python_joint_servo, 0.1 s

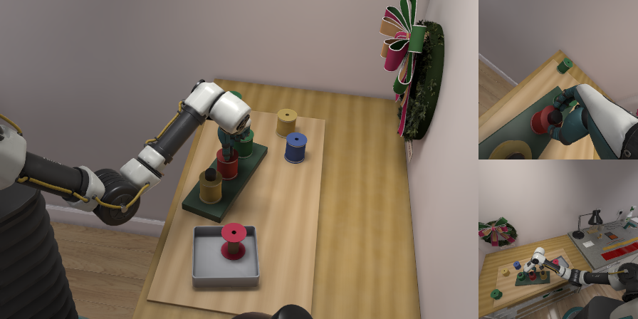R joints 36 11 84 32 -90 -35, 585 -239 998, 0 -1 -100, 77 64 -1, 36, tips 15 21 124, 24 72 125, 6 72 125, -10 40 66, -21 40 59. Torso joints 446. Base. Camera -198 -976 1945, 55 49 -67, 69 -73 3
arm.servo_j([0.623, 0.186, 1.466, 0.565, -1.570, -0.612])
arm.gripper.move(0.036)
arm.move_thumb(0.015, 0.021, 0.124)
arm.move_index(0.024, 0.072, 0.125)
arm.move_middle(0.006, 0.072, 0.125)
arm.move_ring(-0.010, 0.040, 0.066)
arm.move_little(-0.021, 0.040, 0.059)
torso.move(0.446)
base.move(0.000, 0.000, 0.000)

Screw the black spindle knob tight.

arm.servo_j([0.785, 0.226, 1.201, 0.786, -1.726, -1.070])
arm.move_thumb(0.014, 0.021, 0.124)
